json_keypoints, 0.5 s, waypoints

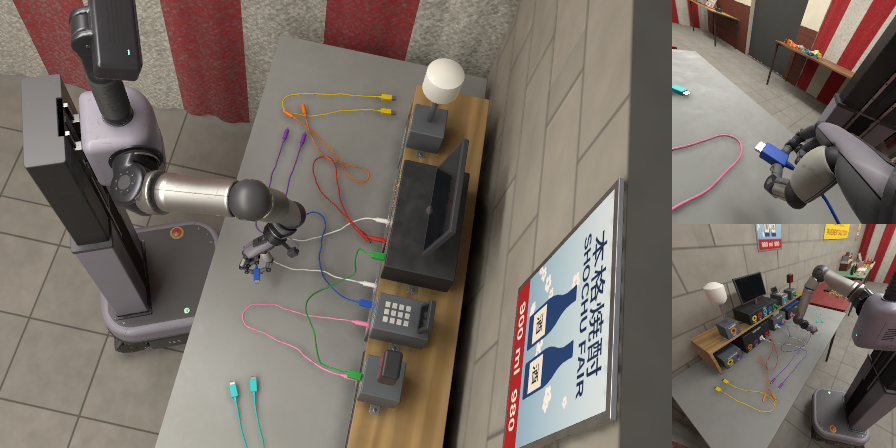R 305 -285 72, -6 -47 -88, -99 13 0, 6, tips 16 26 91, 15 51 92, 5 38 52, -9 36 46. Base. Camera 253 -946 1816, 15 40 -91, 98 -21 7
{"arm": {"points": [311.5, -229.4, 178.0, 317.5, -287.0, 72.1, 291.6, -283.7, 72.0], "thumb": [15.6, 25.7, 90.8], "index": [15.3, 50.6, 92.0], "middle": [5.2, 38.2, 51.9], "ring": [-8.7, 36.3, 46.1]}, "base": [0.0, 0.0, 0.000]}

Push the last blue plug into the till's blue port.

{"arm": {"points": [390.3, -228.7, 280.0, 432.6, -264.5, 173.1, 417.2, -277.2, 173.1], "thumb": [15.6, 40.7, 82.7], "index": [17.9, 35.6, 83.0], "middle": [5.2, 38.2, 52.9], "ring": [-8.7, 36.3, 47.1]}, "base": [0.1, -0.1, 0.000]}
